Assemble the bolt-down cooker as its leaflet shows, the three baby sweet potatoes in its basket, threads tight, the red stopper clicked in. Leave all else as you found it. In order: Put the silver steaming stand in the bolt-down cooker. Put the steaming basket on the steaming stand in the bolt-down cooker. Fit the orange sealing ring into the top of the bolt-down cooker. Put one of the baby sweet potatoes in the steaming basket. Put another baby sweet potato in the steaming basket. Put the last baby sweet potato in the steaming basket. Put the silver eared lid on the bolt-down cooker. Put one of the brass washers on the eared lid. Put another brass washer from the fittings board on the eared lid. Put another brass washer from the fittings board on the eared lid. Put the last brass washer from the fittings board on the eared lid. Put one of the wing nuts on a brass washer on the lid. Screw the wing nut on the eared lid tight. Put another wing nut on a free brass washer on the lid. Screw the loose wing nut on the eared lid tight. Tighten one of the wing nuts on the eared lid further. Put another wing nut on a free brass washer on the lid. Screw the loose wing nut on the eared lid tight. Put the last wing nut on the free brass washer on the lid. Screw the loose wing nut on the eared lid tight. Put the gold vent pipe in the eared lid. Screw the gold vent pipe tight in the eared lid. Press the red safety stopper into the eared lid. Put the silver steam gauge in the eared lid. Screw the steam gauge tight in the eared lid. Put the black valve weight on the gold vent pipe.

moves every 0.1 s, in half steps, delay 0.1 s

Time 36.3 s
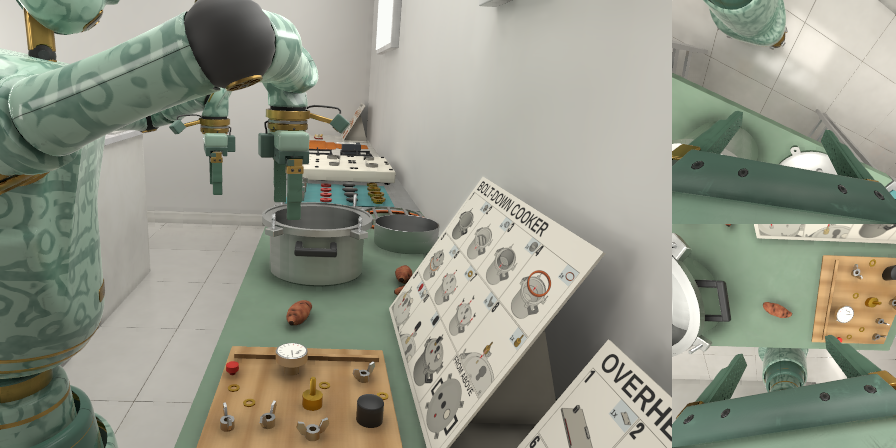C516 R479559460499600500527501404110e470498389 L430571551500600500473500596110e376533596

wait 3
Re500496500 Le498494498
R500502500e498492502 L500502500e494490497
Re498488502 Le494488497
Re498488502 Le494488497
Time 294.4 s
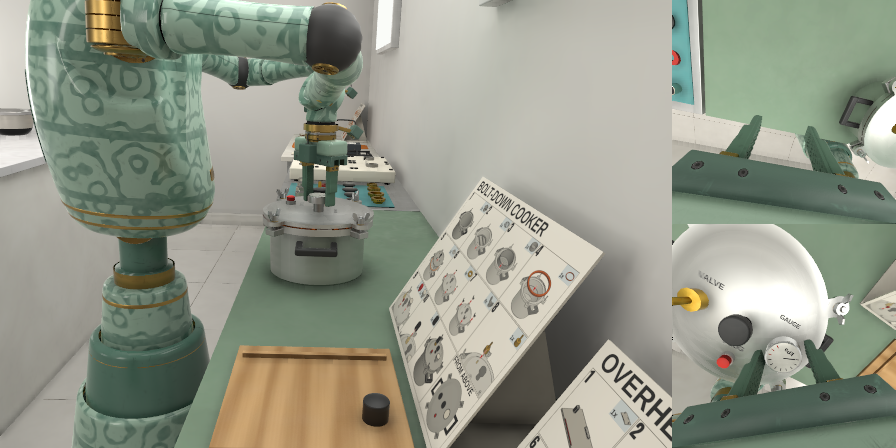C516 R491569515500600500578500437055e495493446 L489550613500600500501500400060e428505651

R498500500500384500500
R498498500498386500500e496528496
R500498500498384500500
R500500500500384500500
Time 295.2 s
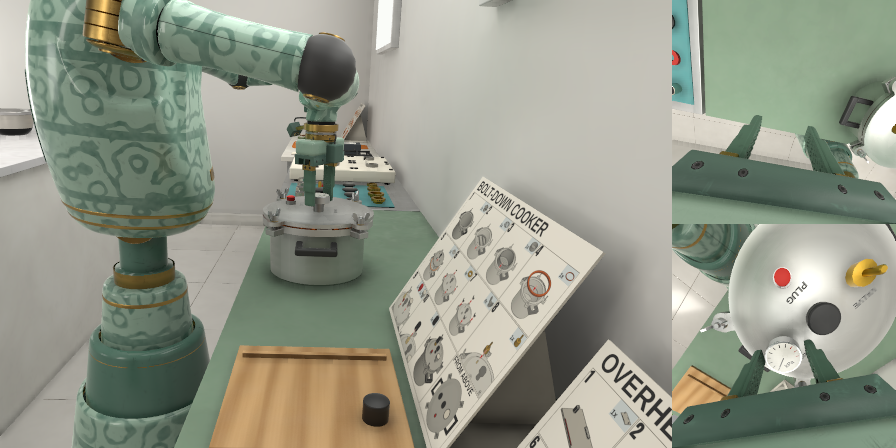C516 R491569515500600500545500589055e493503444 L489550613500600500501500400060e428504651

R500498500500384500500
R500500498500384500500
R500500500500384500500
R498498500500384498500
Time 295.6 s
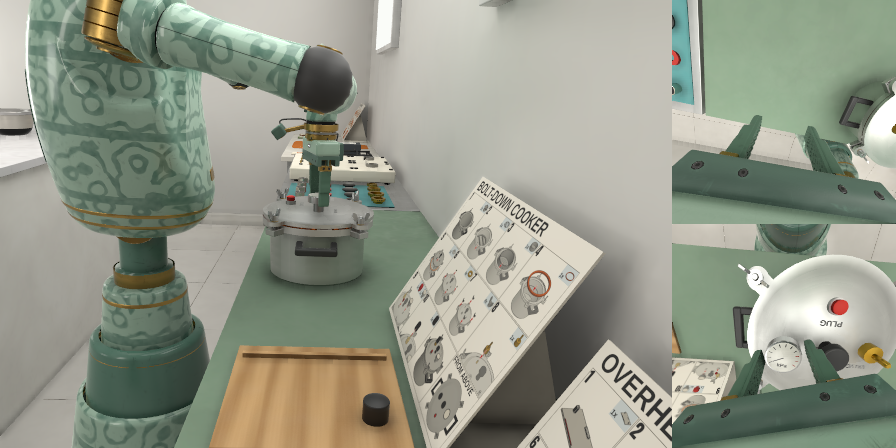C516 R491569515500600500459500591055e492507444 L489550613500600500501500400060e428504651

R498500500500384498500
R500500500500386500500e492526499
R500500500500394500460
R500500500500434500460
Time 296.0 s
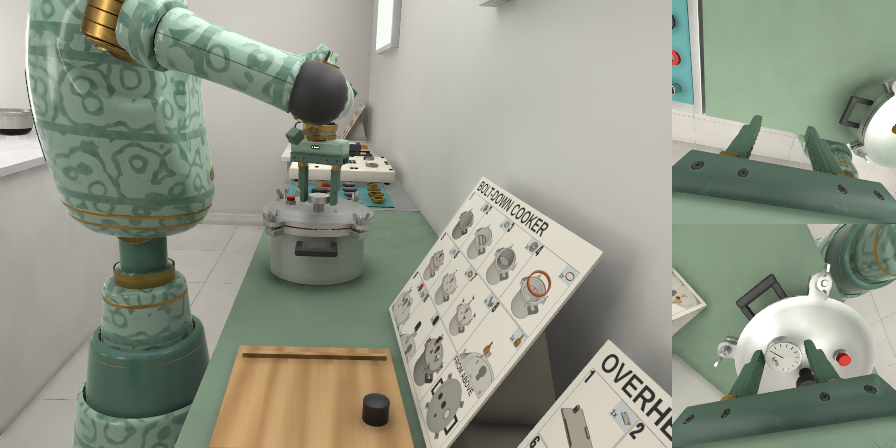C516 R491569515500600500403500526055e490512443 L489550613500600500501500400060e428505651

R498498500500476500460
R498498500500496500490
R498498500500510500490
R498500500500550500490
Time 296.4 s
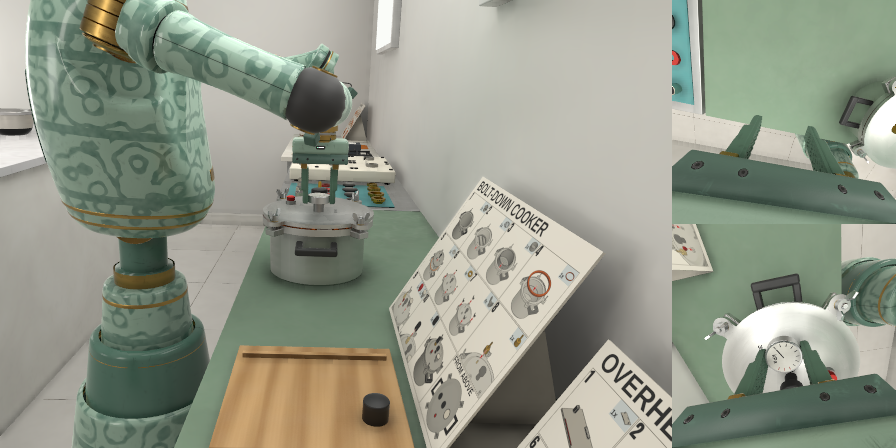C516 R492569515500600500400500496044e490513443 L489550613500600500501500400060e428505651

R498500500500594500500
R498500500500612500500
R498500500500614500500
R498500500500616500500e504486500
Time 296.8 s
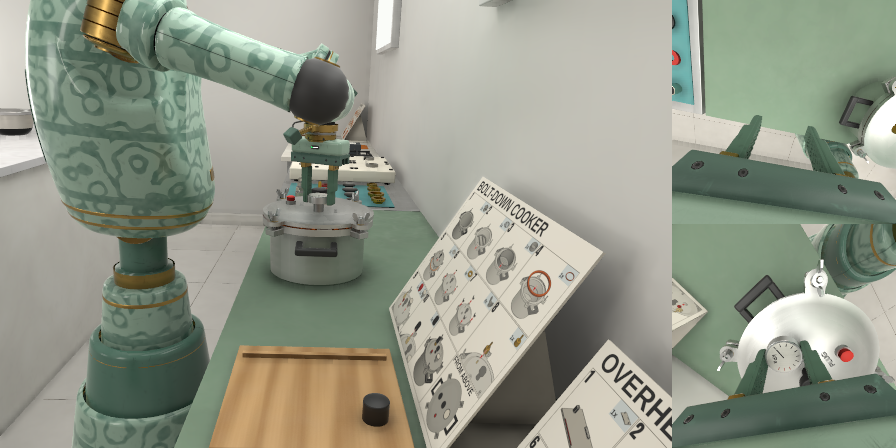C516 R492569515500600500410500543044e491510444 L489550613500600500501500400060e428505651

R498500500500616500500
R498500500502616500500
R498500500502614500500
R498500500502614500500
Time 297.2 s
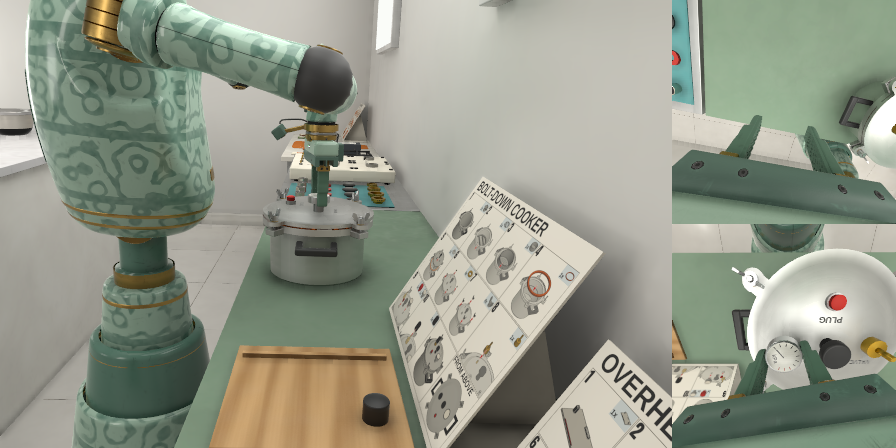C516 R492569515500600500488500599044e492506444 L489550613500600500501500400060e428504651

R498500500502616500500
R498500500502616500500
R498500500502616498500
R498500500502614498500
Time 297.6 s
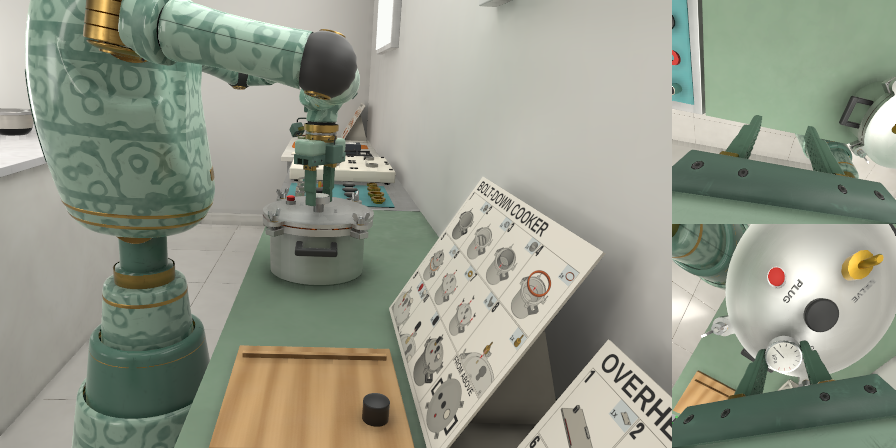C516 R492569515500600500569501572044e493501445 L489551613500600500501500400060e428504651

R498502500502616498500e502488502
R500502502502616498500
R500502500502618498500
R500502500500616498500
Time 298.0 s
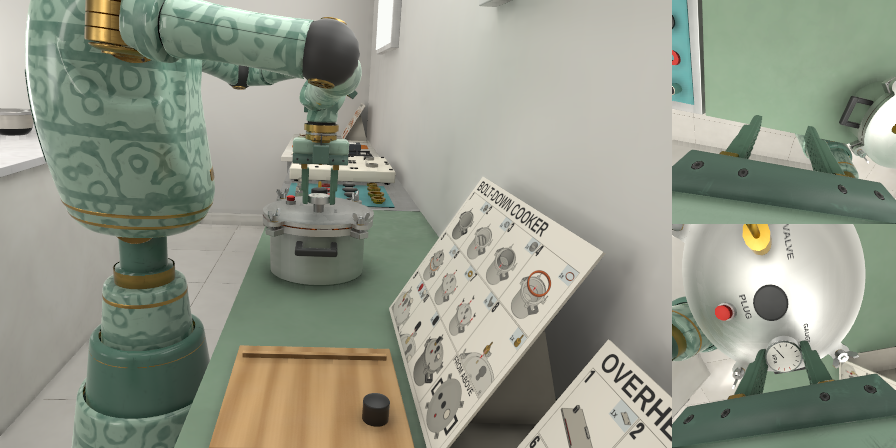C516 R491569515499600500600501492044e494497445 L489550613500600500501500400060e428505651

R500502500500614498500
R502502500500614498500
R502502500500616498500
R502502500500618498500e503482508
